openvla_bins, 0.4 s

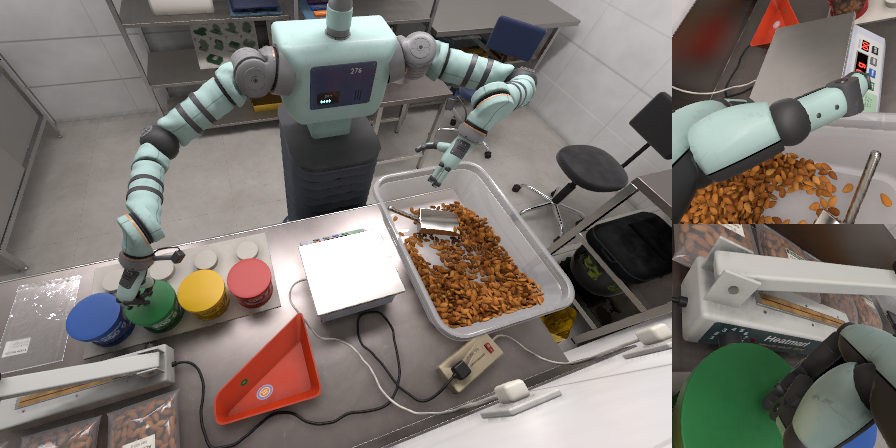R -449 184 722, -7 57 82, -46 71 -54, 0, tips 18 37 67, 15 39 104, 5 37 63. L 264 -137 810, -17 34 93, 45 -81 38, 26, tips 85 -31 68, 19 -68 88, 4 -71 93. Base. Camera 838, 7 -56 -82

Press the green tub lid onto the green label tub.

129 131 134 128 128 128 0 128 128 128 128 128 128 128 128 128 129 127 129 128 128 128 84 128 128 128 128 128 128 128 128 128 128 128 128
